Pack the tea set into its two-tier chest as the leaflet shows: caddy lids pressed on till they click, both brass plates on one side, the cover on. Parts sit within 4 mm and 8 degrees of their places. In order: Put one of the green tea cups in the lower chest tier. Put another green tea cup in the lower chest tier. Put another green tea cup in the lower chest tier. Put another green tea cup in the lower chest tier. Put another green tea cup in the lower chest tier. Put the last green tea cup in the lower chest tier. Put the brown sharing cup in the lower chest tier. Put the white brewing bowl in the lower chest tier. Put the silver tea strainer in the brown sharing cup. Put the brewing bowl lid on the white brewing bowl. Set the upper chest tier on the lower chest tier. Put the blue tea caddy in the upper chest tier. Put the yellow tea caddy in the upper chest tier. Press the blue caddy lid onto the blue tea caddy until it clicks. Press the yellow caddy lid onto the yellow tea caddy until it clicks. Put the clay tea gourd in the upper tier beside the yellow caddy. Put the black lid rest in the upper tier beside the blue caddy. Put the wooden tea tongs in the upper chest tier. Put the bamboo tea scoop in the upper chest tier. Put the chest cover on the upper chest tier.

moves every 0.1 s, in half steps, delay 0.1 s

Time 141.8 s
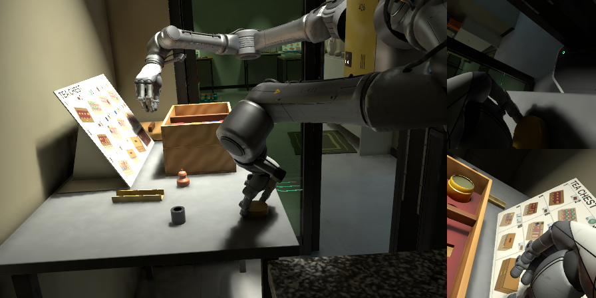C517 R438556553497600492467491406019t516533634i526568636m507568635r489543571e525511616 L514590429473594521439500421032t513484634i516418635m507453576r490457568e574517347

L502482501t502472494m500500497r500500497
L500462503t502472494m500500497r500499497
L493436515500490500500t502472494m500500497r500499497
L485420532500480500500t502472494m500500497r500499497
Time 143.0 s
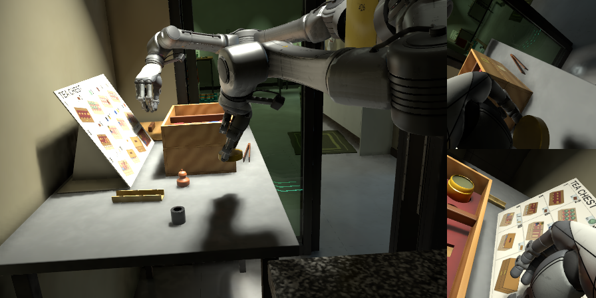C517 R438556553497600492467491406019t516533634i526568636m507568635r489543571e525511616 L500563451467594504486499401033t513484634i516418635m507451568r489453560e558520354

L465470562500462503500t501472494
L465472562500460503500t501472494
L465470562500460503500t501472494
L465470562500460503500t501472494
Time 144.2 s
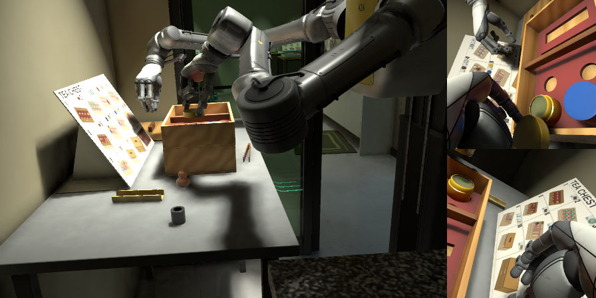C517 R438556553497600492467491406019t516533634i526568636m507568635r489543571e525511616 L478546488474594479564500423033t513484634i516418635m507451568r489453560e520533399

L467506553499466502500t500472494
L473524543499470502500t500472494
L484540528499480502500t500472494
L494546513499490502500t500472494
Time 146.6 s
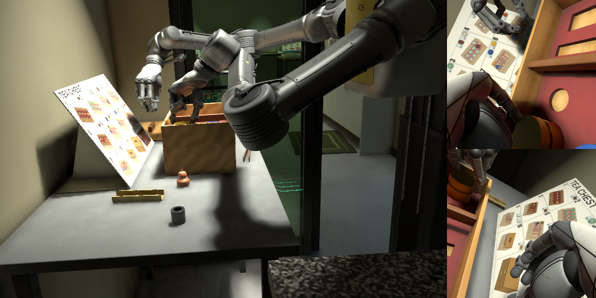C517 R438556553497600491467491406019t516533634i526568636m507568635r489543571e525511616 L470559500482594471584500446033t513484634i516418635m507451568r489453560e517539419

L501510498t499472494
L503512497t498472494
L503512497t498472494
L503512497t498472494
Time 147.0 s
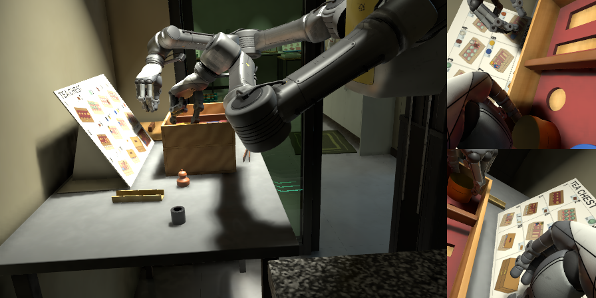C517 R438556553497600491467491406019t516533634i526568636m507568635r489543571e525511616 L470560500481594471584500446033t513484634i515418635m507451568r489453560e517540419

Lt498472494
Lt498472494i505527494
L501510498t498472494
Lt498472494
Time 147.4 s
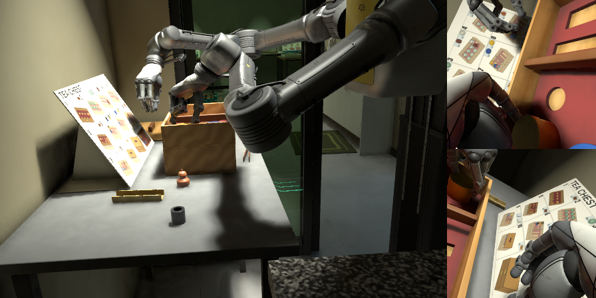C517 R438556553497600491467491406019t516533634i526568636m507568635r489543571e525511616 L470561500481594471584500446033t513484634i516418635m507451568r489453560e517540419

Lt498472494
L504508498t498486498i501514498
L504502498t500501500i499500500
L504500498
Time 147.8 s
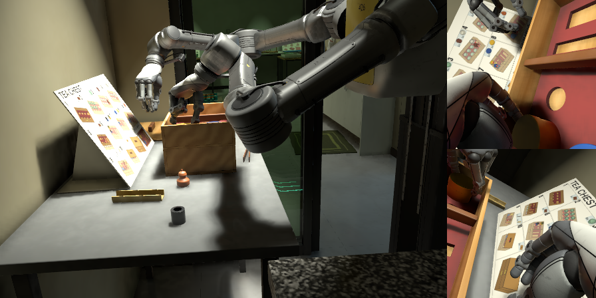C517 R438556553497600491467491406019t516533634i526568636m507568635r489543571e525511616 L470561500481594471584500446033t513484634i516418635m507451568r489453560e517540419

Li501500500
L503498497t500501500i501500500
Li501499500
Lt499504500i500496500m500500501
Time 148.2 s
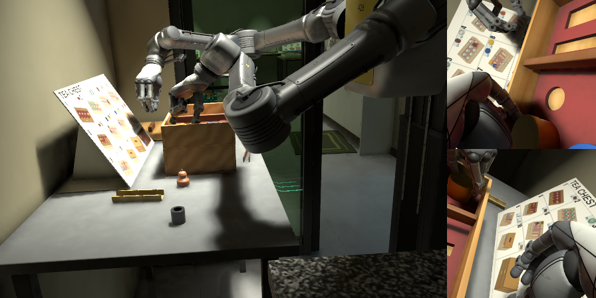C517 R438556553497600491467491406019t516533634i526568636m507568635r489543571e525511616 L470561500482594471584500446037t513486634i517416635m507451568r489453560e517540419

Li500493500m500501506r500502505
L501488498r501503507
L501472498t500501500i500497500m500500506r501503507
L503456497m500500506r500501506e486474501
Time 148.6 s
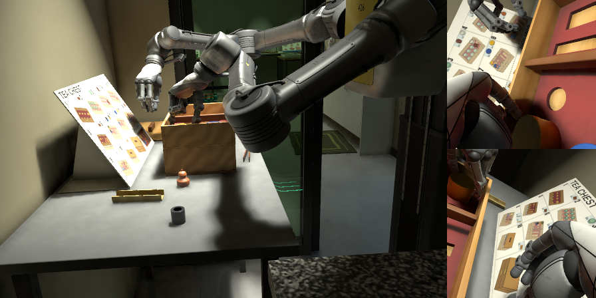C517 R438556553497600491467491406019t516533634i526568636m507568635r489543571e525511616 L470559500482594471584500446043t512490634i516409635m507452573r489456566e517540419

L504450490501500498500t500499500m500501506
L504456469505500497500r500500503
L503472436510500495500
L504488410512500495500t500499500i500504500m500500501
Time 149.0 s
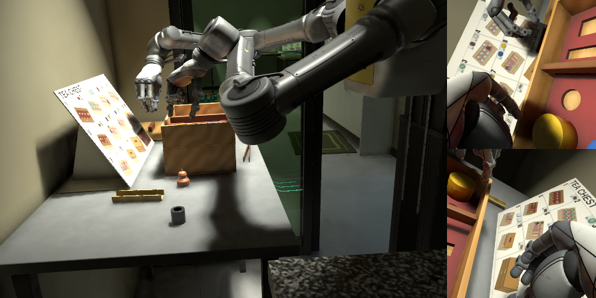C517 R438556553497600491467491406019t516533634i526568636m507568635r489543571e525511616 L470550496483595474584500445042t512489634i516409635m507453579r489457571e515535417

L504498395515500492500t501496500i500507500
L503510399515500492500t501492500i500510500
L503522420511500494500t502491500i500506500
L502546446507498495500t502492500i500505500
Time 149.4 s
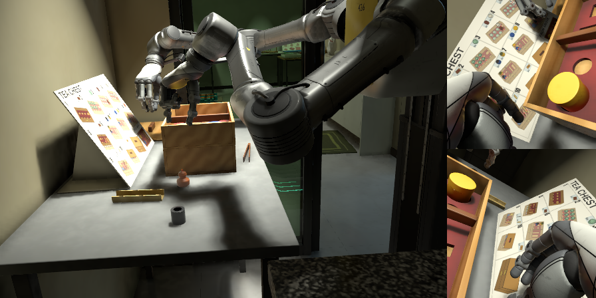C517 R438556553497600492467491406019t516533634i526568636m507568635r489543571e525511616 L470552474488598484584501445030t513482634i516418635m507453580r489457571e527539394

L502576467504498498500t500502500i500501500
L501584480503500500500t499498499i500508499m500500499r500500499
L504570490t500502500i500501500m499500500r500499500e530528489
L504546495t501497500i500502500
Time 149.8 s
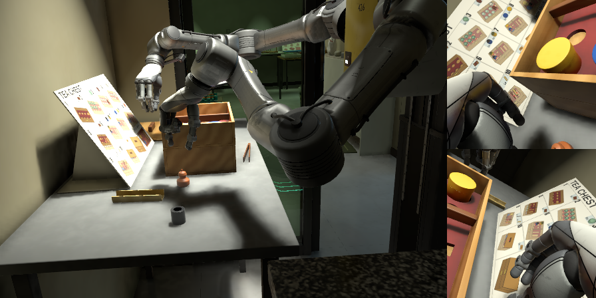C517 R438556553497600491467491406019t516533634i526568636m507568635r489543571e525511616 L470566470489599487584502446026t514480634i516423635m507453580r489457571e534546389

L501520498t500499500m500500501r500500501
R503498500 Lt501489498i501511498m500500499r500500499
Lt500499500i499500500m500500501r500501500
Lt500500501i500499500
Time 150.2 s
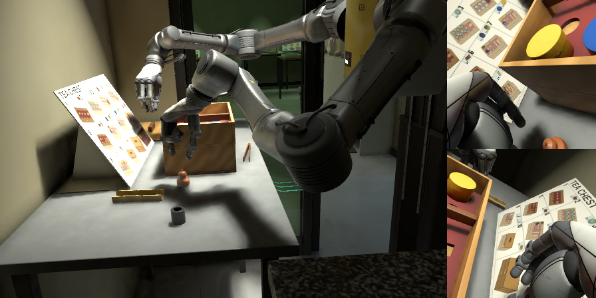C517 R438556553497600491467491406019t516533634i526568636m507568635r489543571e525511616 L470571470489598486584502446018t515475633i517427634m507453579r489456571e537548388

Lt499502501i499494501m500500501r500500501
hold
hold
L502498501
hold
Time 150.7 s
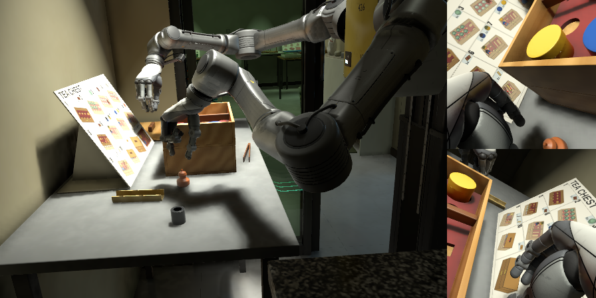C517 R438556553497600491467491406019t516533634i526568636m507568635r489543571e525511616 L470571470489598486584502446022t514476634i516422635m507453580r489456572e537548388

L503498500
hold
L501500498
L501516498
L503536500
L503554500
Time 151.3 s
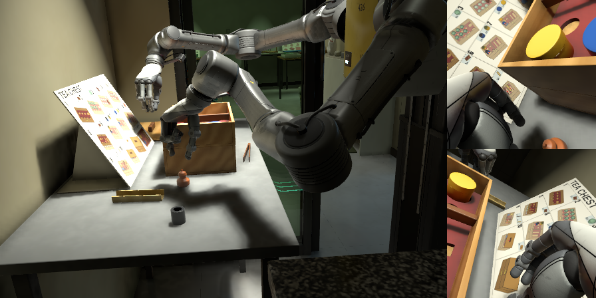C517 R438556553497600491467491406019t516533634i526568636m507568635r489543571e525511616 L470573470489598486584502446022t514476634i516422635m507453580r489456572e538550389

L503562497t500498500i500501500
L504552498t501495500i500504500
L503534500t501492500i500508500
L503514500t502490500i500510500
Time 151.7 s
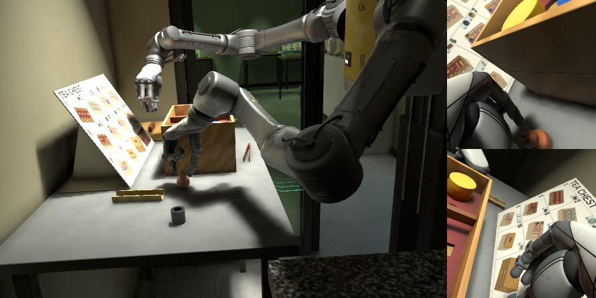C517 R438556553497600492467491406019t516533634i526568636m507568635r489543571e525511616 L471584470489598486584501446020t514474634i516423635m507453580r489456572e542554389

L501504498t500496500i500506500
Lt500496499i500504499m500500499r500500499
Lt500493498i501507498m500500497r500500497
Lt500490497i501510497m500500496
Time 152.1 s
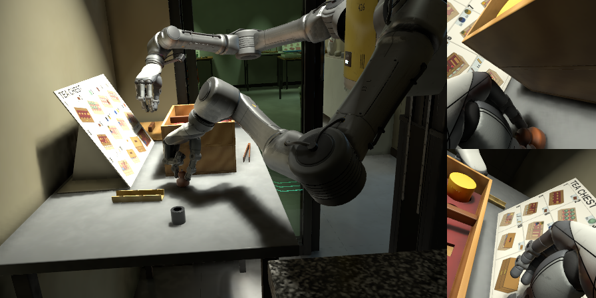C517 R438556553497600491467491406019t516533634i526568636m507568635r489543571e525511616 L470586470489598486584502446008t516467634i517431635m507453580r489456572e543555389

Lt500491498r500500497
Lt500491498m500500497r500500497
Lt500491498m500500497r500500497
L503496500t500490498m500500497r500500497
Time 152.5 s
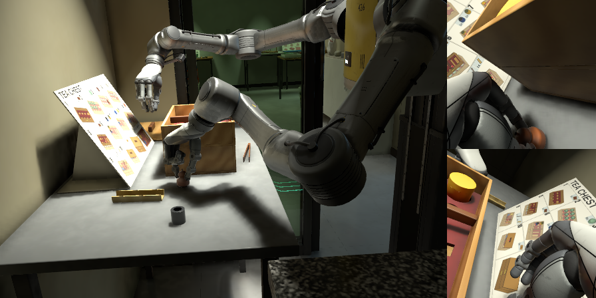C517 R438556553497600491467491406019t516533634i526568636m507568635r489543571e525511616 L470586470489598486584502446006t516465634i517433635m507453576r489456567e543555389

L503482500t500490498m500500497r500500497
L501462498t500491497m500500497r500499497
L501434498t500491497m500500497r500499497
L502412501t500491497i501509497m500500497
